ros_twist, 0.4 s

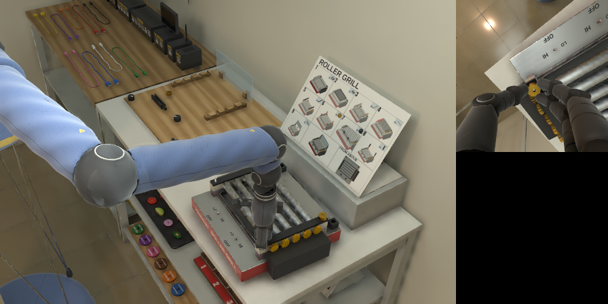R 559 -805 1018, 3 2 -100, 73 69 4, 13, tips 0 -18 176, 15 18 177, -15 18 177. Base. Camera -150 -1535 2160, 48 61 -63, 78 -62 0

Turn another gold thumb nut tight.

twist: {linear: {x: -0.002, y: 0.005, z: 0.000}, angular: {x: 0.01, y: 0.03, z: -1.73}}
gripper: {position: 0.000}
thumb: {thumb_x: 0.000, thumb_y: -0.006, thumb_z: 0.001}
index: {index_x: 0.000, index_y: 0.003, index_z: 0.000}
middle: {middle_x: 0.000, middle_y: 0.003, middle_z: 0.001}
cmd_vel: {linear: {x: 0.000, y: 0.000}, angular: {z: 0.000}}
